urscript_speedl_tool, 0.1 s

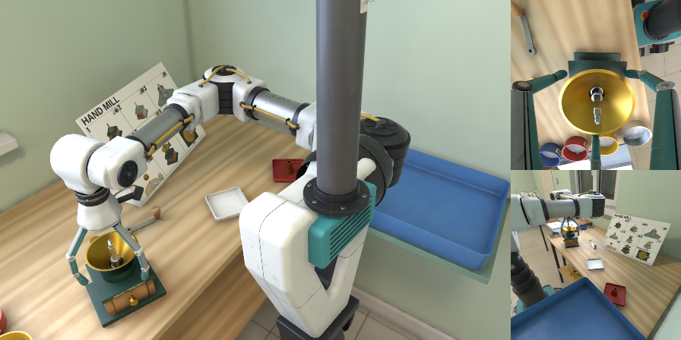R -304 691 547, 0 100 1, 10 1 -99, 130, tips 0 -71 200, 62 35 199, -62 36 200. Base. Camera 788, 0 61 79, 100 0 0

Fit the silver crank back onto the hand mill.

speedl(in_tool([-0.002, 0.006, -0.082, 0.00, 0.00, 0.00]), a=5)
rq_move(66)
set_thumb([0.000, 0.000, 0.000])
set_index([0.000, 0.000, 0.000])
set_middle([0.000, 0.000, 0.000])
set_base([0.000, 0.000, 0.00])
